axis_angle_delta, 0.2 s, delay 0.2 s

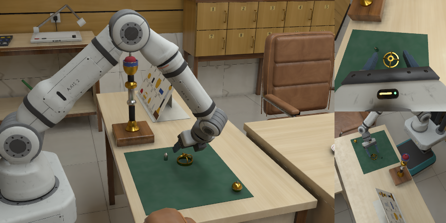R 588 33 64, 0 71 -71, 100 0 0, 72. Camera 20 -939 651, 42 83 -37, 89 -45 1

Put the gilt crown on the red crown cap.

position: -0.1 0.0 -3.7
